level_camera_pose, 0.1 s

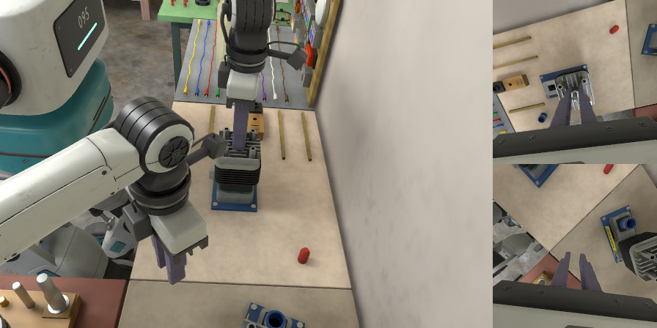R -72 506 282, 0 100 0, 61 0 -79, 22. L 26 484 556, 0 100 0, -10 0 -99, 17. Base. Camera 644, 6 70 71, 100 -8 0
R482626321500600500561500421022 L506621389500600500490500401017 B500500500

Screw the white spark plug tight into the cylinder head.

L506621389500600500481500402008
